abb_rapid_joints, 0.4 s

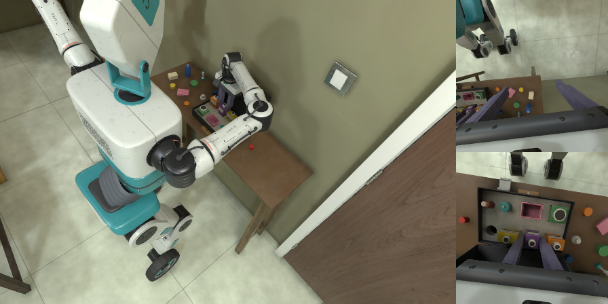R joints 95 7 -95 72 -84 87 -112, 504 8 67, 0 0 -100, 5 100 0, 41. L joints 2 122 16 109 126 -94 25, 341 389 262, 0 0 -100, 0 100 0, 128. Torso joints 292. Base. Camera -204 -559 980, 48 33 -81, 71 -69 14
T_ROB_R: MoveAbsJ [94.7,6.5,-95.4,72.0,-83.9,86.7,-111.9], vmax, fine, tool0;
T_ROB_R: g_MoveTo 40.9;
T_ROB_L: MoveAbsJ [1.9,122.2,16.0,109.4,126.3,-94.1,25.0], vmax, fine, tool0;
T_ROB_L: g_MoveTo 128.0;
Set_torso [291.8];
Set_base [0.0,0.0,0.0];

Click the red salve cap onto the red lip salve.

T_ROB_R: MoveAbsJ [98.9,10.2,-92.7,75.0,-81.2,91.0,-112.4], vmax, fine, tool0;
T_ROB_L: MoveAbsJ [1.8,122.3,16.1,109.4,126.3,-94.1,25.1], vmax, fine, tool0;
